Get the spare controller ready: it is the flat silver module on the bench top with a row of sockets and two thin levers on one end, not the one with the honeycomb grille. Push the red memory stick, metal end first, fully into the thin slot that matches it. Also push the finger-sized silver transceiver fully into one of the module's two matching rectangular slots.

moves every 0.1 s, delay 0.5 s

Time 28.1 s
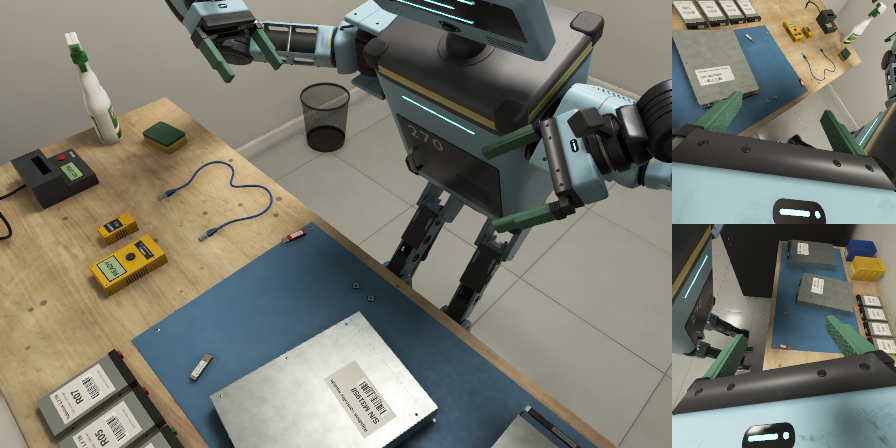C546 R466610440557557441443477421110e441636525 L552616373423562518505478597110e666609363

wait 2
L500501498501499500500
L500503496502499500500
L501504493503498500500
L501506490504497500500
L500508489505496500500
L500511487506495499500e497519491
L499513486507495499500
L497516485508495499500
L496519485509494498500e492529487
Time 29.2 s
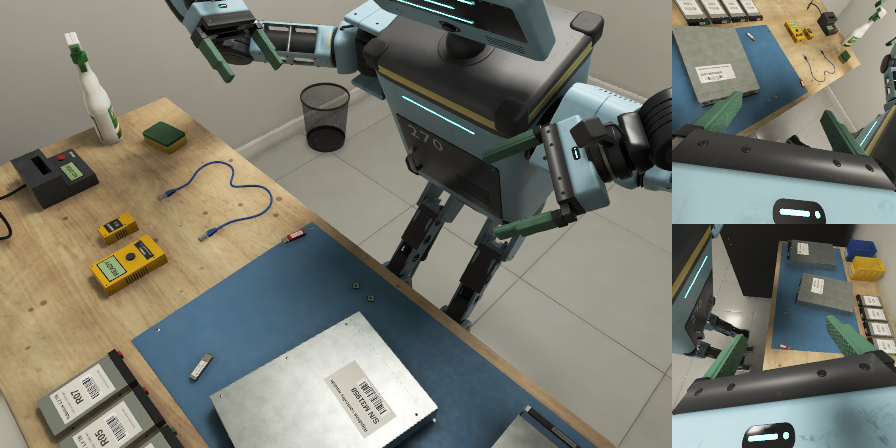C546 R466610440557557441443477421110e441636525 L552617371423561518502474597110e667611362

L494522486510494498500e488531485
L490526487510494497500e486532485
L487528489510495496500e481532485
L483529493511496495500e478531485
L479533497511496494500e473532485
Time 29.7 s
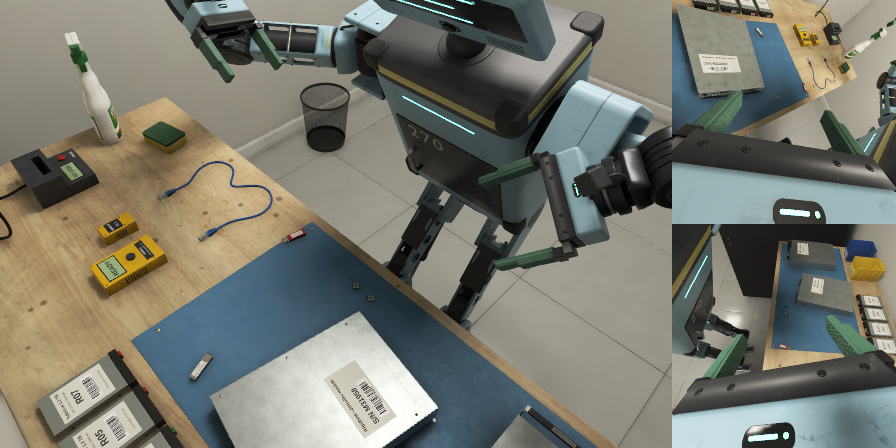C546 R466610440557557441443477421110e441636525 L551624364422560519493462592110e665622357

L475534501510496493500
L471534506509497492500
L468533512508498491500
L466533517506498491500
L464532522504498490500
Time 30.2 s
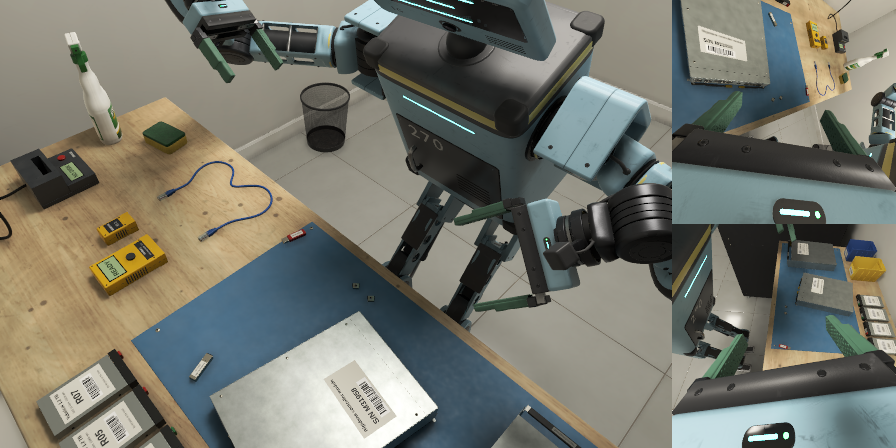C546 R466610440557557441443477421110e441636525 L546637358424560524483446583110e656640349

L463531526502499489500e448515492
L464528530500499489500e447509494
L465527533498499490500e445506498
L466524536495500491500e444503501
L468522537493499491500e443499504
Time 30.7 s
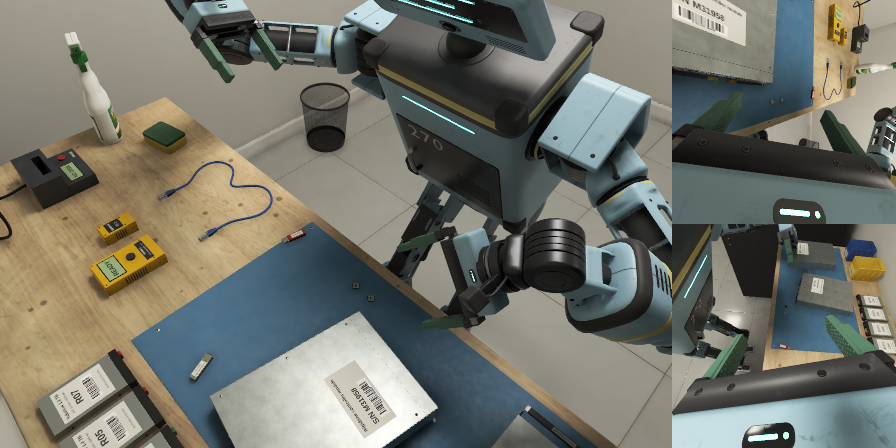C546 R466610440557557441443477421110e441636525 L528657364434568531468437571110e634656341

L471520537491499492500e445495507
L473518536489499494500e446492510
L476515535487498496500e449489513
L479513533486498497500e452487515
L481511530486498499500e455485517
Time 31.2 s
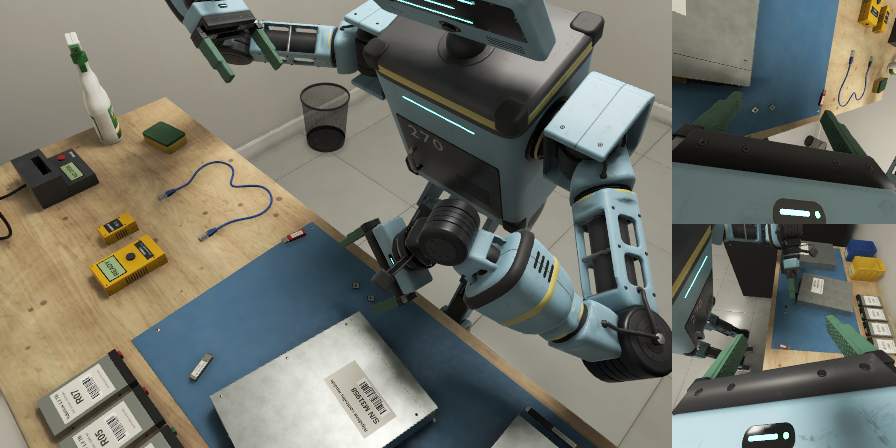C546 R466610440557557441443477421110e441636525 L508672382448581527456447573110e604661339

L484510527486498500500e459485518
L486507525485499502500e462483520
L487505523485499504500e466483520
L488505520486499505500e470484520
L490504517488499505500e474485520
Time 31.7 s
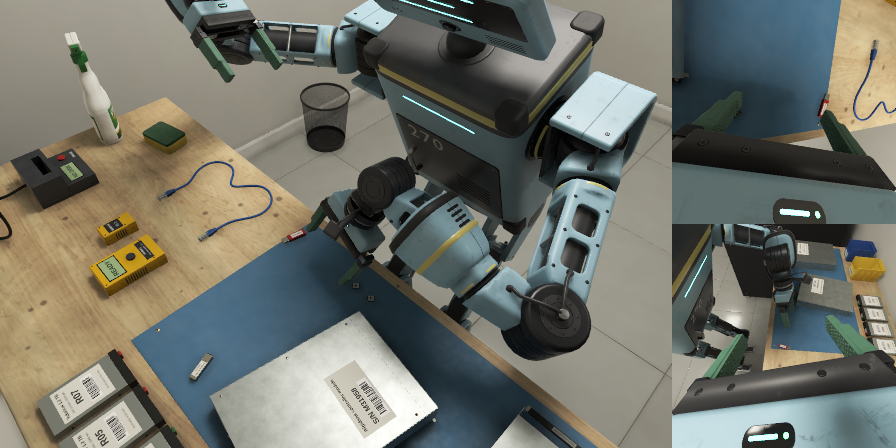C546 R466610440557557441443476421110e441636525 L495681401455589506450469581110e575656346

L491501515489499505500e478486519
L493500513490499506500e481487518
L494500511491500506500e484489516
L495500509493500505500e487491514
L496500507494500504500e490492511
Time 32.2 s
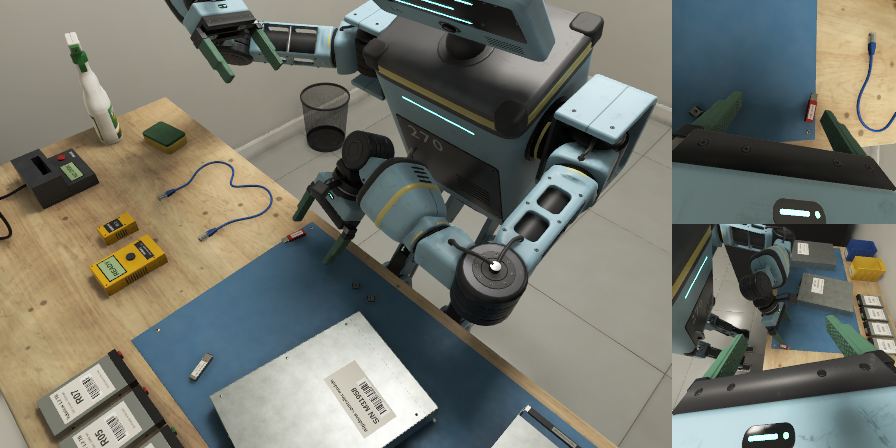C546 R466610440557557441443477421110e441636525 L487685413451585481448489585110e555648356

L497500505495500503500e492494509
L498500504497500502500e495497506
hold
L499499500500500501500
L500501500
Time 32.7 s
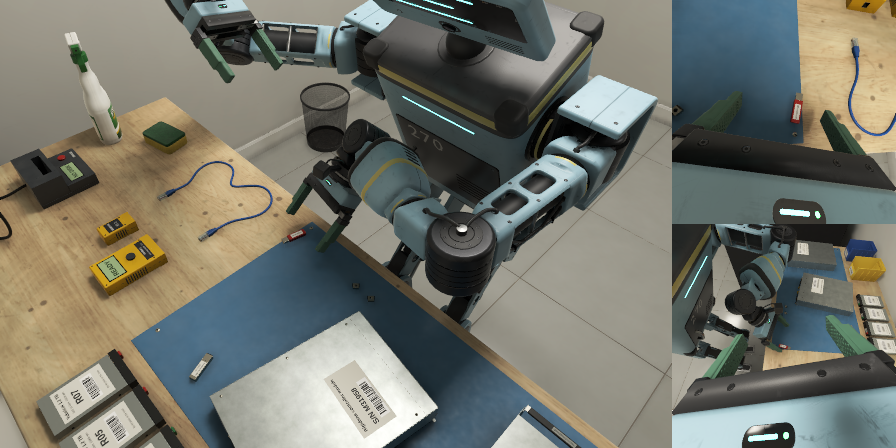C546 R466610440557557441443477421110e441636525 L484685419443575467448498585110e545641365

hold
hold
L497503504500501499460
L494507507501501497460
L493510508502501497460
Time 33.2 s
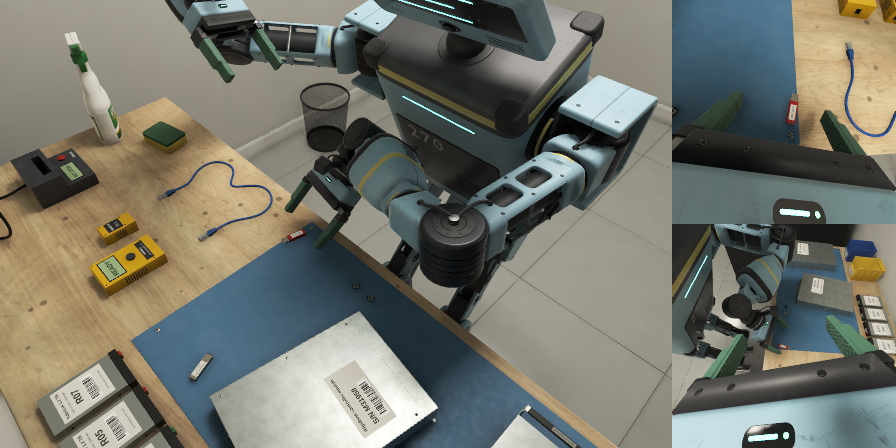C546 R466610440557557441443477421110e441636525 L483685421441572464448500585110e543639368

L493512507502501497460
L496512504501501498460
L499509502500500500466
L500506501
L500504500500500500500
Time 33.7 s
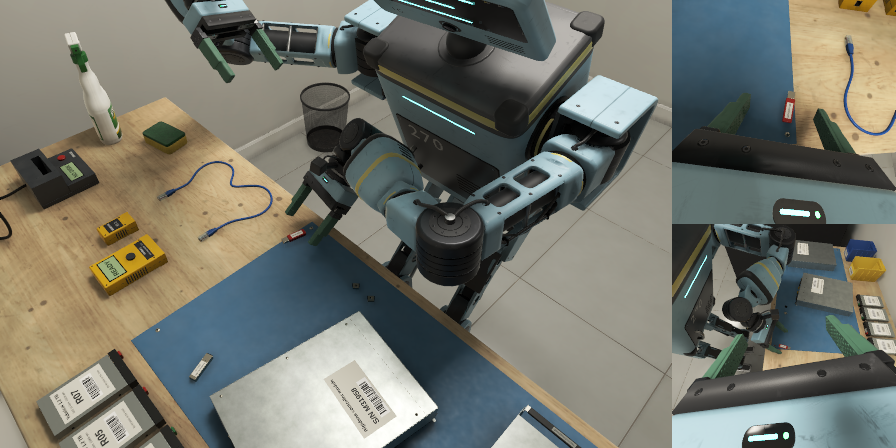C546 R466610440557557441443477421110e441636525 L481687423442574465449500586082e542640369

hold
L500501499
L500501500500500500474
hold
hold
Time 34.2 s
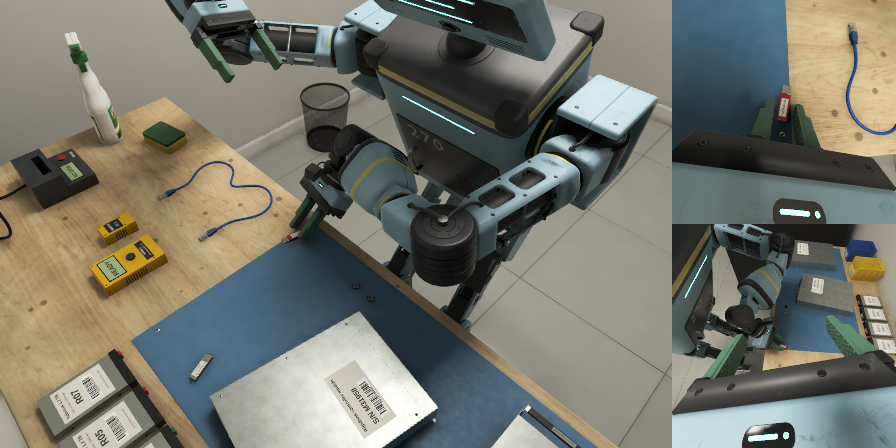C546 R466610440557557441443477421110e441636525 L480692424443575466449500586026e541643372

L500500500
hold
hold
R503505489500503499496 L500488500
R507512475501506499487 L501475498501499499500
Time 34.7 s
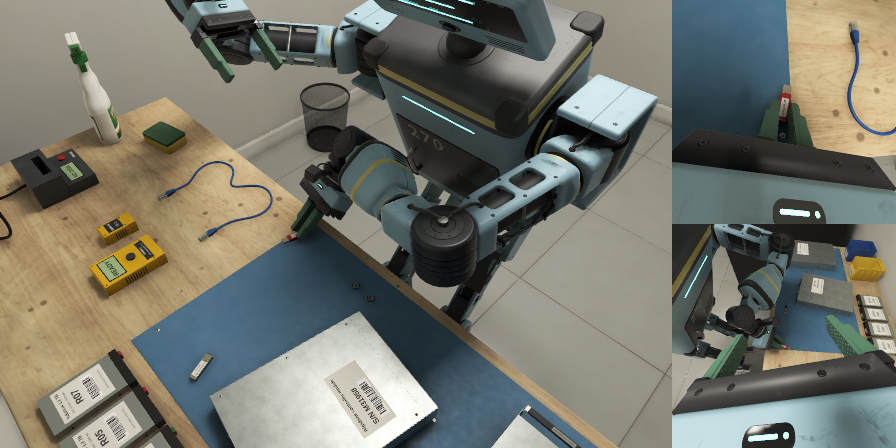C546 R466610440557557441443476421110e441636525 L480692424443575466449500586014e541644371

R511520461502510498500 L506464490501498498500
R514524451502513498491 L511460479501498498500e512476482
R515526446502514497500 L517467467502498498500e523479470
R515525446502514497491 L522479458502498498500
R515527445502514497500 L525488452501498498500
R515526446501514498492 L525491451501498498500
R515526447501514498500 L526494452501498498500
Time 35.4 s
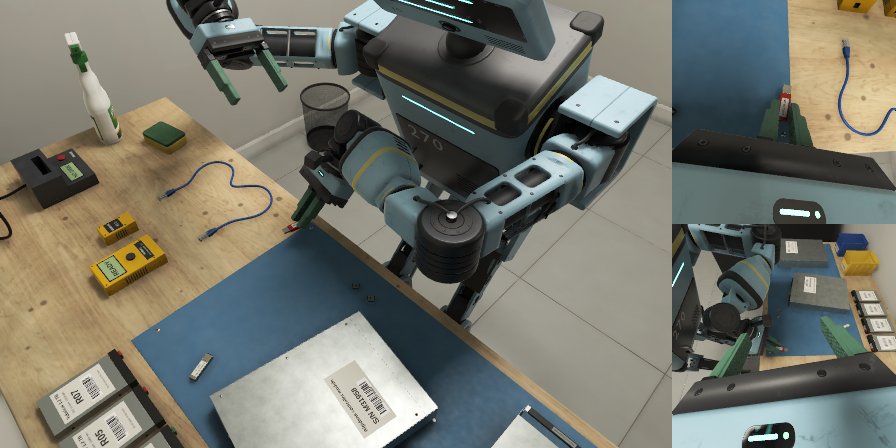C546 R470617427552557436434479428091e440638521 L482681421445577466448500585014e542639370

R515525447502514497491 L527495453501498498500
R515526447502514497500 L530497455501498498500e550498474
R514526447502515497491 L534499457501498498500e553498478
R514526447502515497500 L538502460501498498500e557501481
R514526447502514498494 L541505464502498498500e559503486
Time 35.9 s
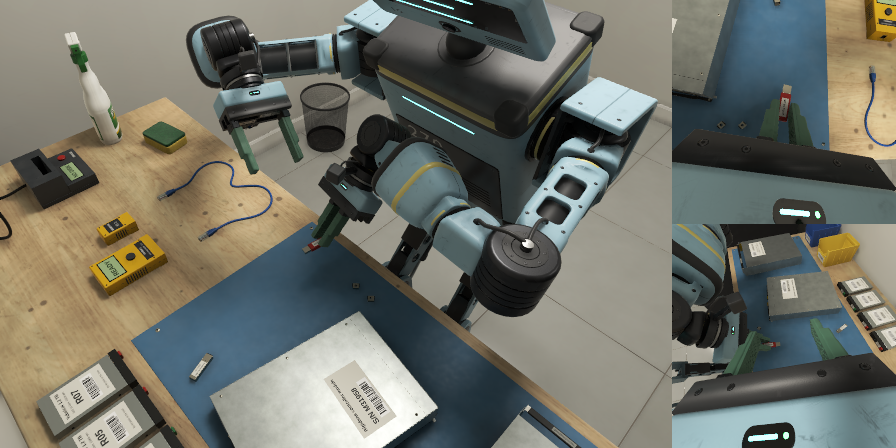C546 R477630401538558428418485444071e440641504 L493672400448579467446500584014e559633351

R515528446502514498500 L543507465502498498500e563504490
R515527446502515498500 L544507466501498498500e564504495
R514527447502515497500 L544507467501498498500e565503501
R514529449502515497500 L544507467501498498500
R512536454502515497500 L543510466502498498500
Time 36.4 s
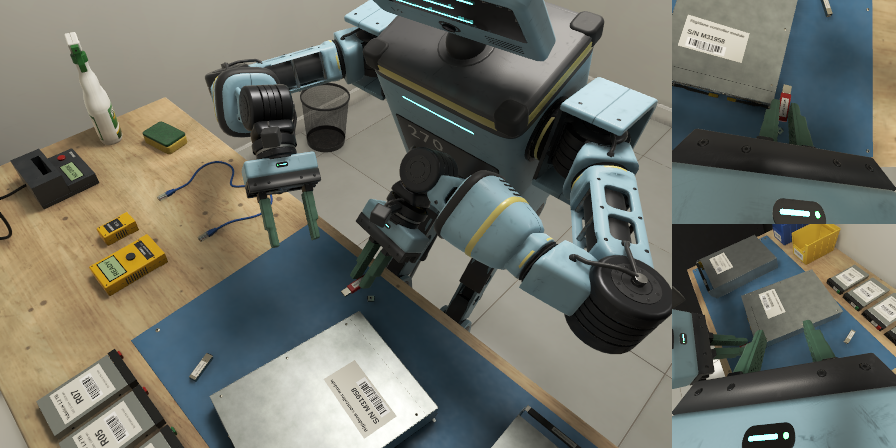C546 R486645369520560422405492469047e445643481 L512671374453582467442500582014e588633337

R509543460502515498500 L540516468502498497500
R504542472502514498500 L528520474501498498500
R500536484501511498500 L515523483500498499500
R498527492501507499500 L505520491500499499500
R498519496501505499500 L501515495500499499500
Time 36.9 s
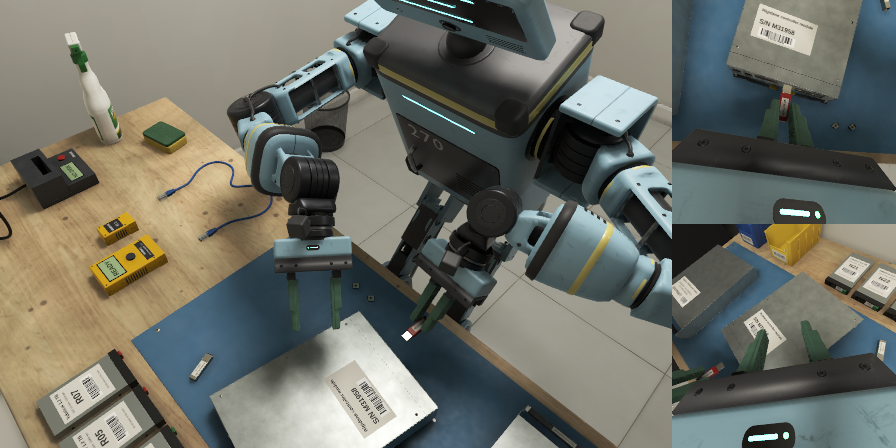C546 R494661341503562422400497494046e461645456 L536675355457584467440500580014e624635336

R499509499 L499508498
hold
R500500500
L500500500
hold
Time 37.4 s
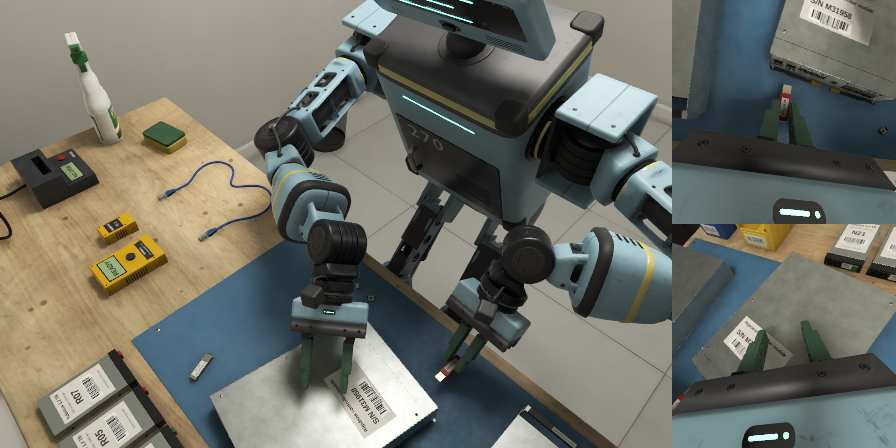C546 R496679330490564424401500513046e475653445 L546685345460586468437500578014e643638342

R500503500
R500506500
R500507500
R500506500
R500507500
R500509500 L500500500
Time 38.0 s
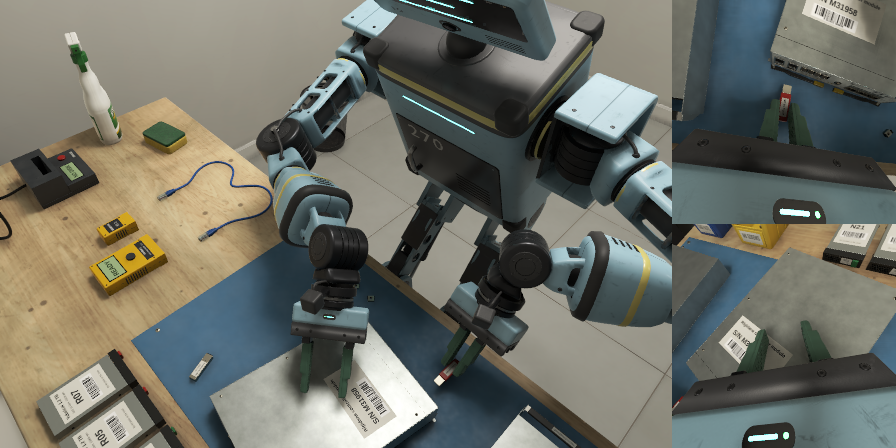C546 R496680330489564424401500515046e476654444 L546687345460586467437500578014e642638342

R499510500
hold
hold
hold
R499511501 L499501498
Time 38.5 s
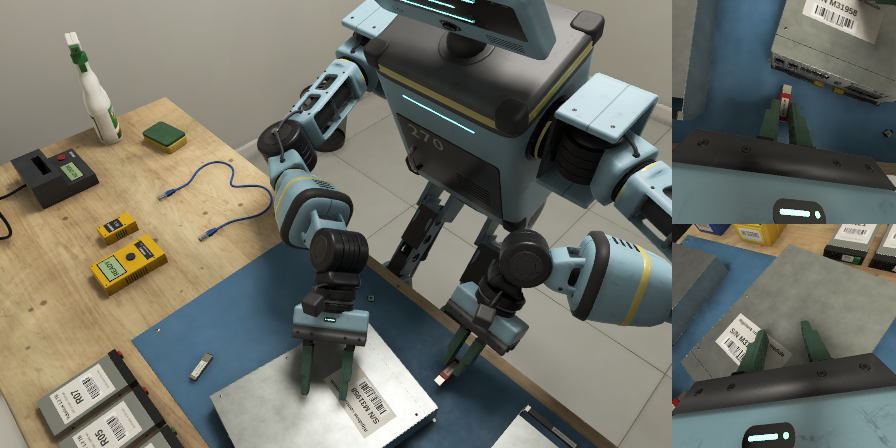C546 R496682330489564424401500515046e476655445 L546686345460586467437500578014e642638342

R499512501 L497502497
R499513500 L496503496
R498514500 L495503495
L495503495
R498515500 L496503496
L496503496
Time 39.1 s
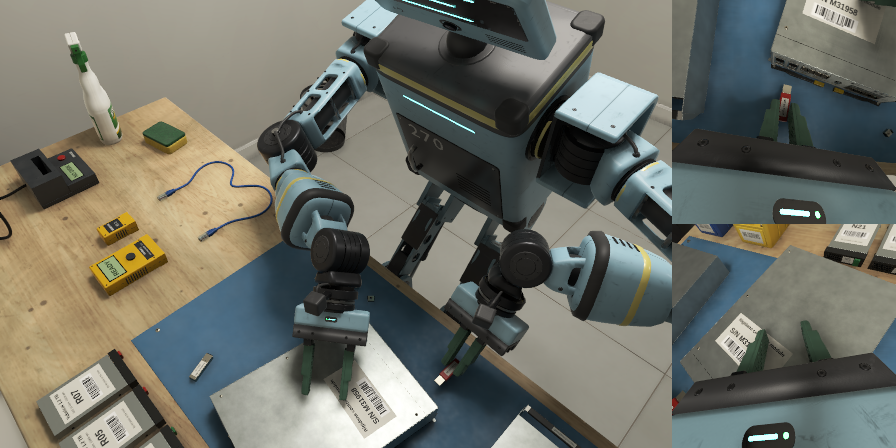C546 R496682330488563423401499514046e476656445 L546687345460586467437500578014e642638342

L495503495
L495503495
L496503495501500500500
L496503495
L495501495
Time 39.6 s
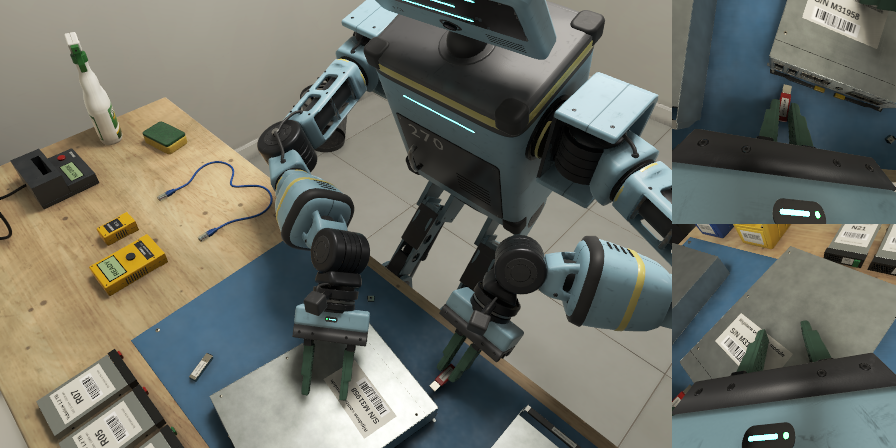C546 R496682330488562422401499514046e476656445 L544688343460586467437500578014e641639341

L495500496
L495500497
L496500497e499496498
hold
L498500498
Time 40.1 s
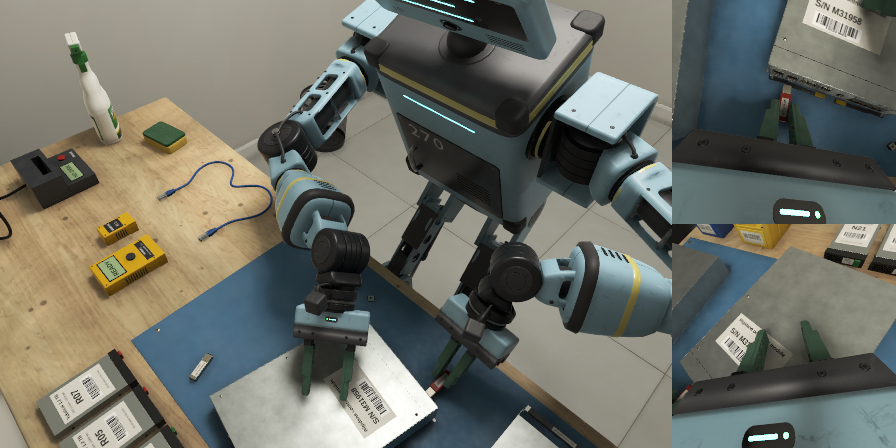C546 R496682330488562422401499514046e476656445 L542689341460586468437500578014e639640340

hold
L498500499
L498500500
L498499500
L498499500
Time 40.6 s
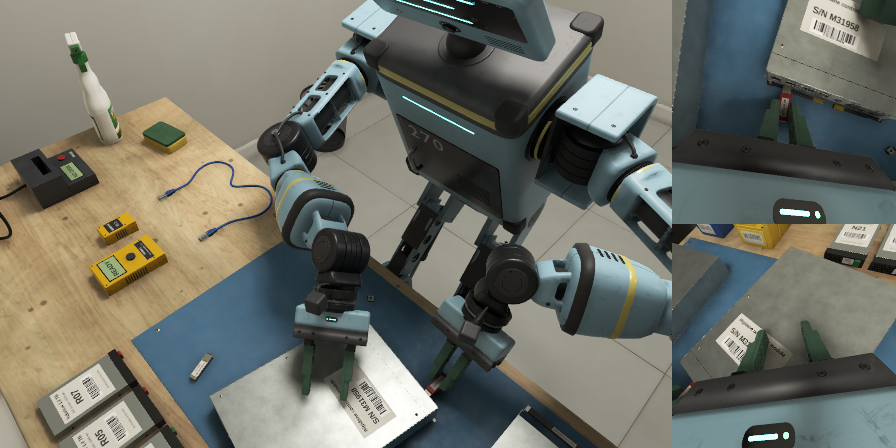C546 R496682330488562422401499514046e475656445 L541689340460586468437500578014e637639340

hold
L498498500
L497498500
hold
L497500499499502503500
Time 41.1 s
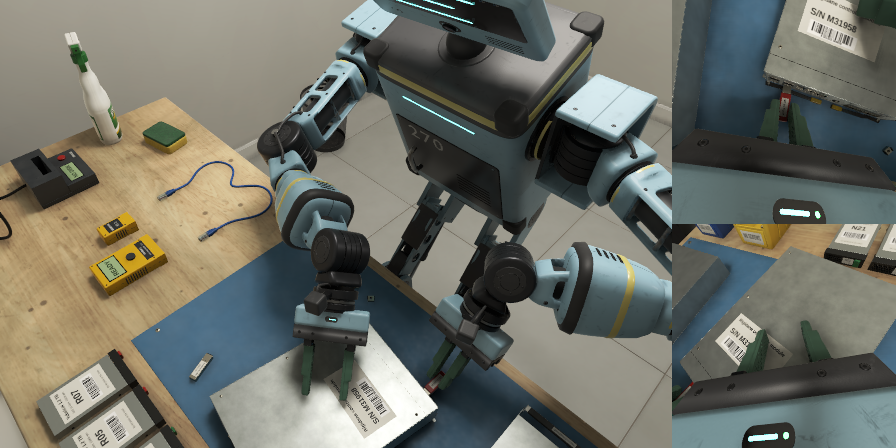C546 R496682330488562422401499514046e475656445 L540689341460586468437500577014e637639339

L498502498497504505500
L499503497495506507500
R498516501 L499503497495506507500
L500504497495505506500
L500504497495504506500
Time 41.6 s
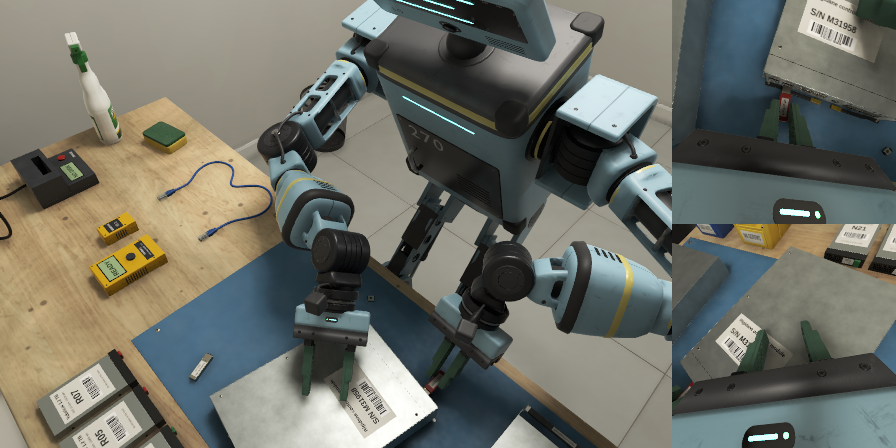C546 R496682330488562422401499514046e475656445 L540688341461586468436500577014e636639339

L500504497497503505500
L499503496499502502500
L497502496
L496502496
L495502496
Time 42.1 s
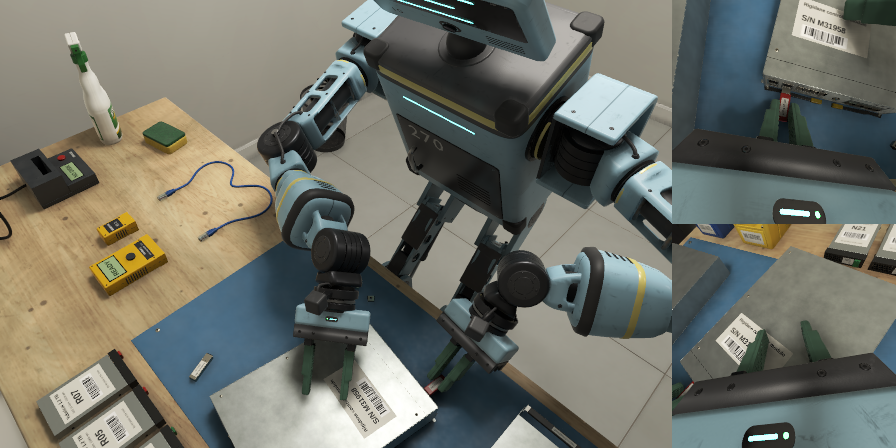C546 R496682330488562422401499514046e475657445 L540689340448578465444500583014e643640342

L494502495
L494503495
L494503495
L493503494
hold
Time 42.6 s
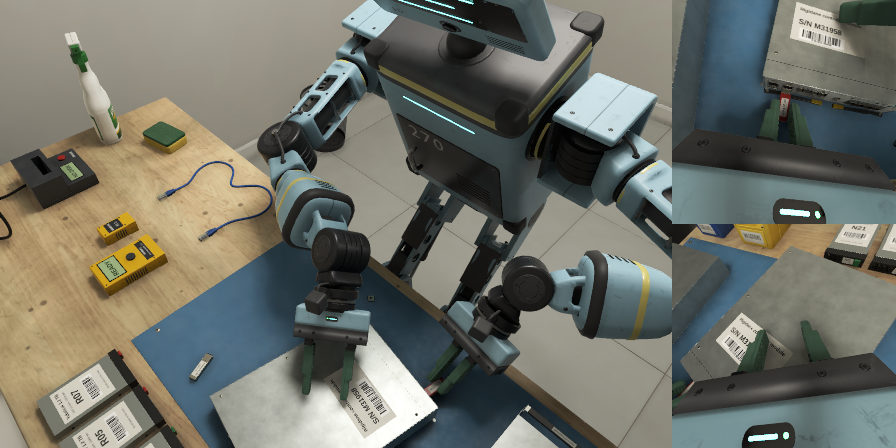C546 R496682330488562422401499514046e475657445 L539690339444575464446500584014e645640343

L494503495
L494503495
L493503494
L492503493
L498502498500500500500
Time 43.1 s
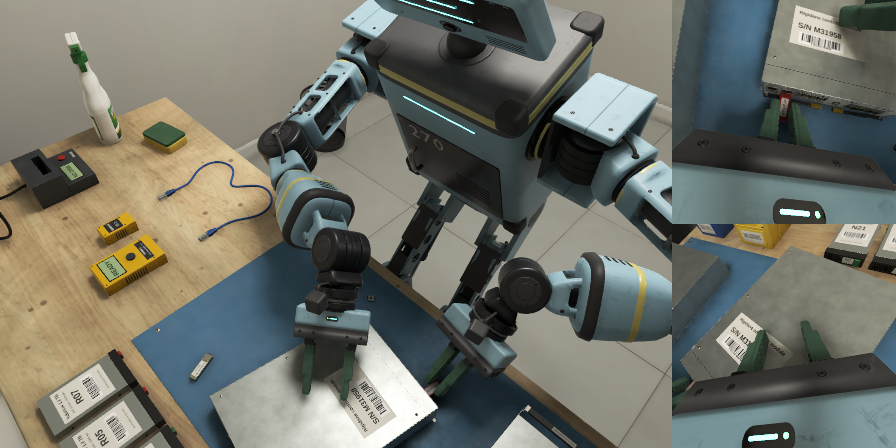C546 R496682330488562422401499514046e475657445 L538690338445575465446500584014e644641342

R497517499 L498501498
hold
hold
hold
hold
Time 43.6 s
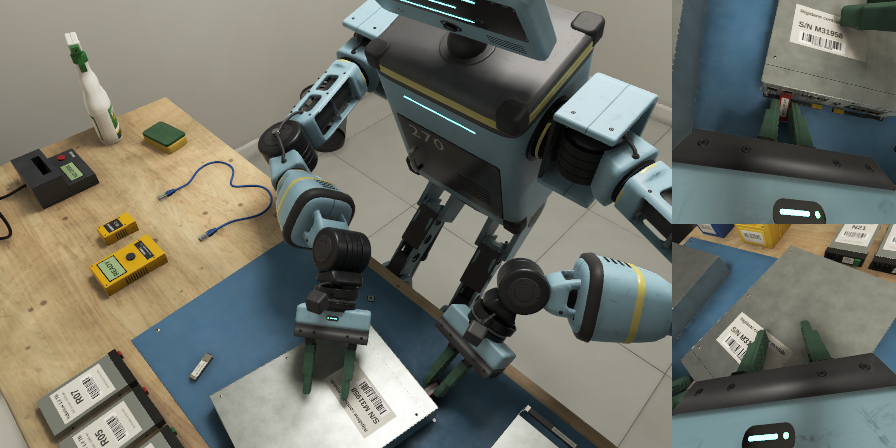C546 R497682330488562422401499514046e475657445 L538690338445576465446500584014e643641342

L499501498
hold
hold
hold
L499501498500500500513
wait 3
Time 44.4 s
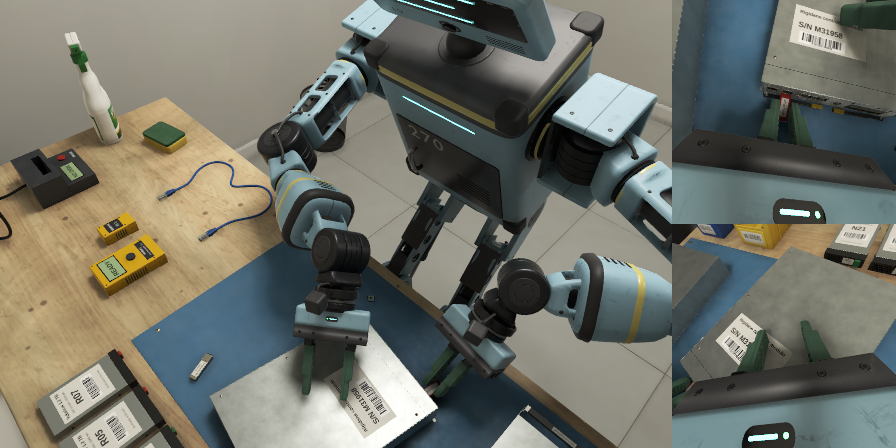C546 R496682330488562422401499514046e475657445 L538690338445576465446500584014e643641342

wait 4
L498502498
hold
L498502498
hold
hold
R497505501504502498500 L499490498502499498500
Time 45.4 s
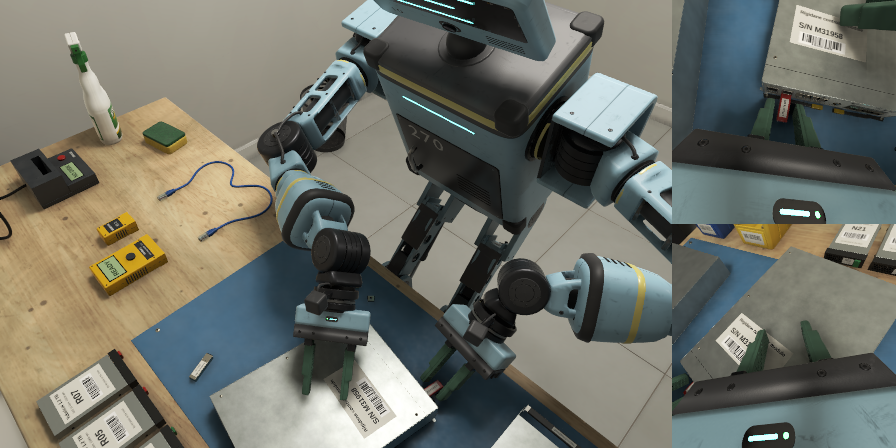C546 R496682330488562422401499514046e475657445 L538690338445576465446500584027e643641342

R494494505504503498500 L497478497503499496500
R487479515503504498500 L491466493504498495500
R479468528501506499500 L484459491504496495503
R474476539501506499500 L471463493502494497500
R471487544502505499500 L459475496500493499504e448489487
R469493546502505499500 L452486502499493500500
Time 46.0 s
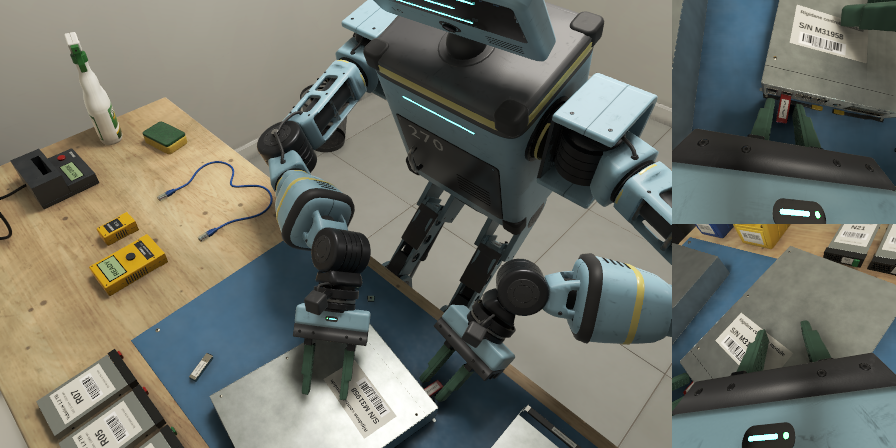C546 R496682330487563423401499516046e475656445 L537689338446577465446500584027e642641342

R469494546501505500500 L450493509498492501506
R470495548501505500500 L450497515498492501500
R469494548501505500500e475497541 L450498517499493501500
R470495547502505500500e478495541 L451499516499493501500
R470494546502505500500e481496542 L451499516499493501500
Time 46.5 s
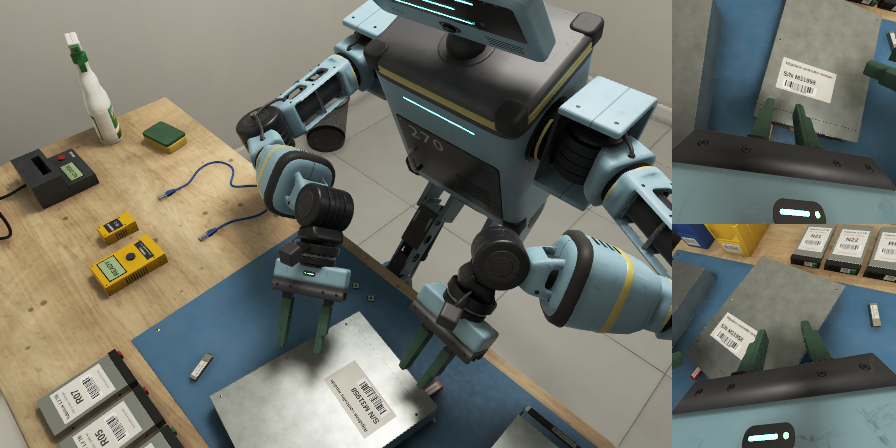C546 R485672346481565427403500525046e463653455 L525671334454581465439499579027e625635336

R470494547501506500500e483497545 L450499517499493501500
R469494548501506500500 L450499516498493501503
R470495547502505500500 L451499516498493501500
R471494546501505500500 L452500516499493502500
R471494546501505499500 L451500516499493502500
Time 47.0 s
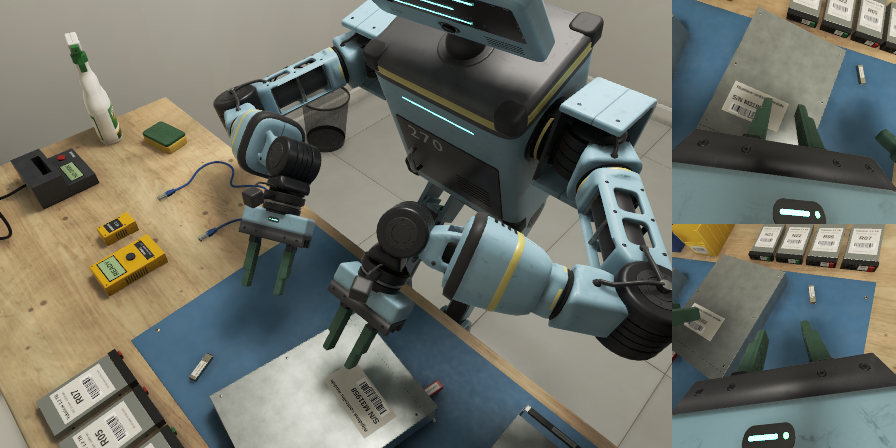C546 R468668371475567430406500534046e448653477 L498668341458580457428500570033e592634336

R471495546501505499500e497490550 L451502515498493501500
R471494546501505500500 L454511513498492501500
R471494545502504500500 L459521509499492502500
R476495538502504500500 L471527502499493502500
R482496529501503500500 L485527497498495501500
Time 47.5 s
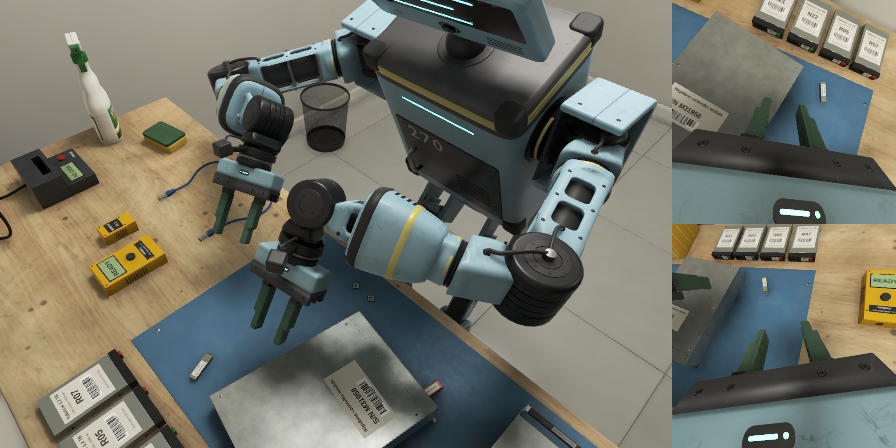C546 R452664396468568434410500543046e441651502 L471668350464579450420500559036e562633349

R487497520501502500500 L494524495499497501500
R491498513500502500500 L498516496500498501500
R495499507 L500509497
hold
L500500499
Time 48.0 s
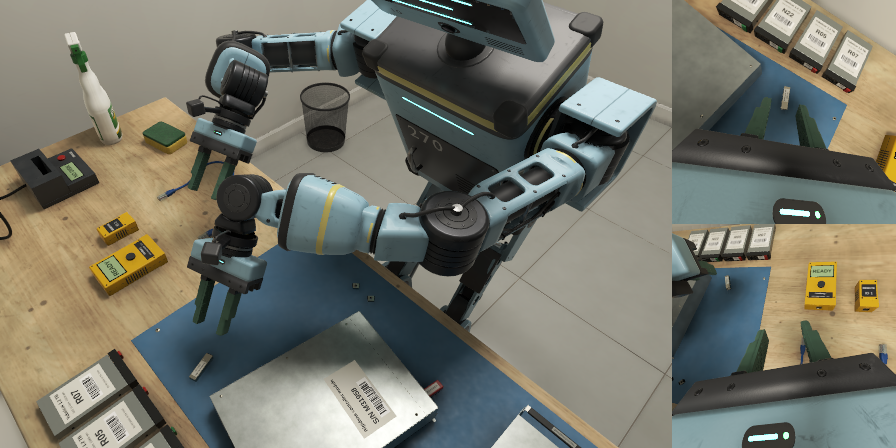C546 R437661420463569438414500551046e442646528 L448675356470577444412500547036e540636371

hold
R500501500
hold
R500501500 L500500501
hold
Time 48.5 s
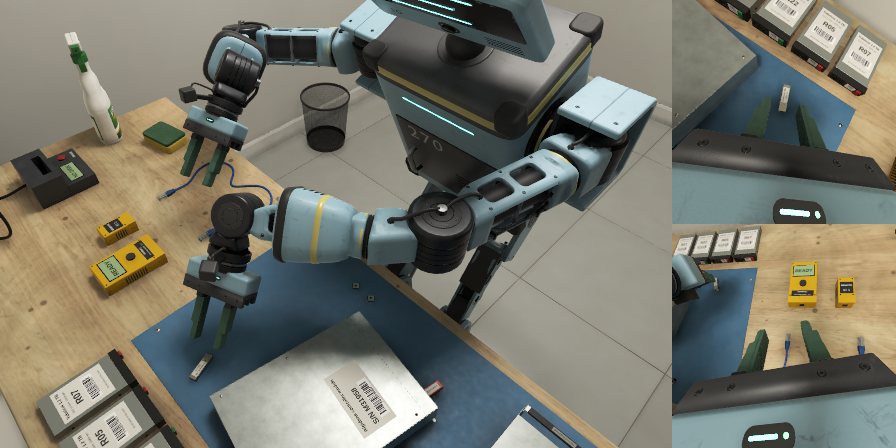C546 R432660427462569439415500553046e444644535 L446683355472577442410499544036e538639374

R500501500 L501500501
hold
hold
hold
L498506497500500500492
L496512494500500500488
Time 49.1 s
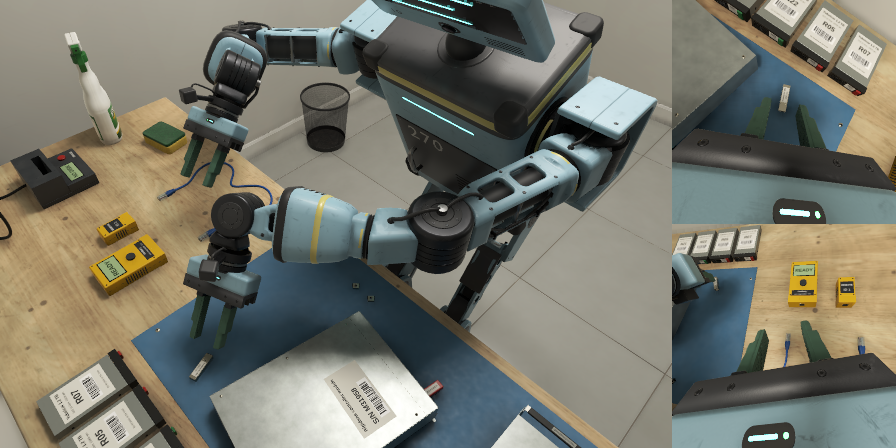C546 R432661427462569439415500553046e444644535 L446683355472577442410499544036e538639374

L495516493499501500500
L495516494
L497515496
L499512498
L500508500
L499505500
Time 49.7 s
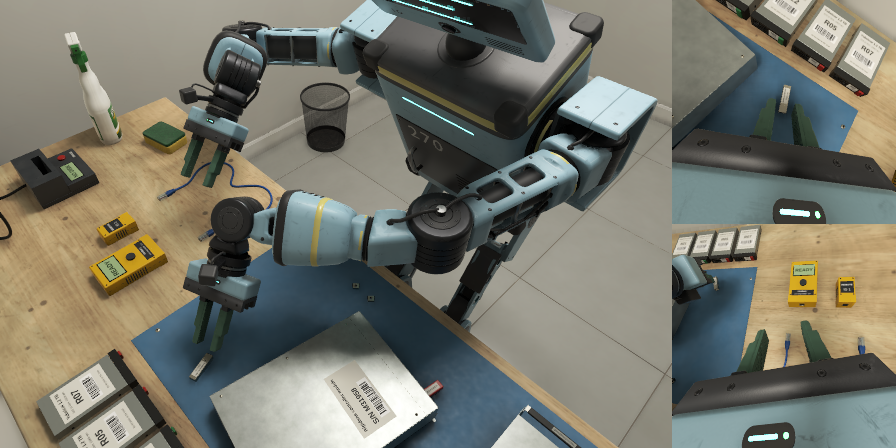C546 R432661427462569439415500553046e444645535 L446685354472577442410499544024e538641375

hold
L500501500
hold
L500500500500500499476
hold
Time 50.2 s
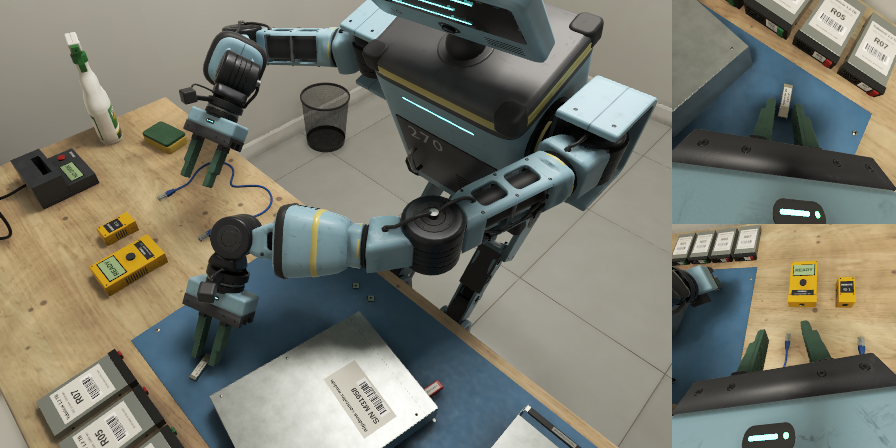C546 R432661427462569439415500553046e444645535 L444692352471576442410500544024e537644377

hold
hold
hold
hold
L504489501
